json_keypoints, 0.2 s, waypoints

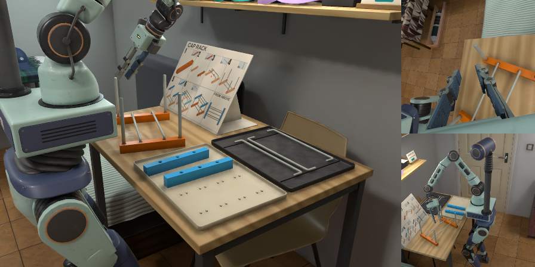R 307 325 217, -41 45 -79, 90 35 -26, 37. Base. Camera -189 -873 498, 52 77 -37, 83 -56 0
{"arm": {"points": [356.2, 270.5, 311.6, 281.2, 315.0, 224.3, 332.4, 335.1, 209.2]}, "base": [0.0, 0.0, 0.000]}

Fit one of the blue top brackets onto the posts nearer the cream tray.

{"arm": {"points": [354.0, 227.0, 308.3, 281.6, 265.5, 216.1, 334.3, 272.7, 195.4]}}
